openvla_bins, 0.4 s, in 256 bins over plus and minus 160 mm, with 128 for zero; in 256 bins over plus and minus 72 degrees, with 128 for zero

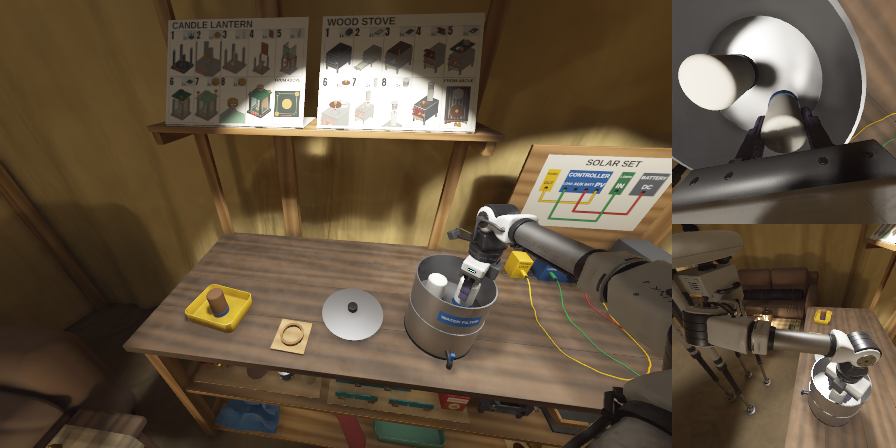R 356 178 647, 0 84 54, 72 -37 58, 47. Base. Camera 677, 0 -84 -54

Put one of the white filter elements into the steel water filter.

128 129 128 128 158 148 135 128 128 128
